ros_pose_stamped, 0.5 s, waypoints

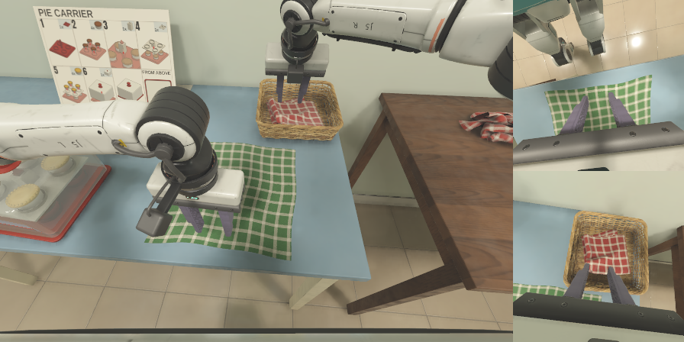R 677 -94 948, 42 -6 -91, -11 -99 2, 43. L 323 85 887, 0 0 -100, 13 99 0, 48. Base. Head 0 52. Camera 145 0 1296, 62 0 -79, 0 -100 0
right_pose: {position: {x: 0.6770, y: -0.0937, z: 0.9477}, orientation: {x: 0.975, y: -0.051, z: 0.215, w: 0.021}}
right_gripper: {position: 0.0434}
left_pose: {position: {x: 0.3235, y: 0.0847, z: 0.8870}, orientation: {x: -0.067, y: -0.998, z: 0.000, w: 0.001}}
left_gripper: {position: 0.0484}
base: {forward: 0.0000, left: 0.0000, turn_left: 0.000}
head: {pan: -0.001, tilt: 0.908}

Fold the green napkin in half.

right_pose: {position: {x: 0.6104, y: 0.0018, z: 0.9413}, orientation: {x: 0.991, y: -0.058, z: 0.123, w: 0.003}}
right_gripper: {position: 0.0493}
left_pose: {position: {x: 0.3235, y: 0.0846, z: 0.8871}, orientation: {x: -0.067, y: -0.998, z: 0.000, w: 0.001}}
base: {forward: 0.0000, left: -0.0001, turn_left: 0.000}
head: {pan: -0.003, tilt: 0.908}
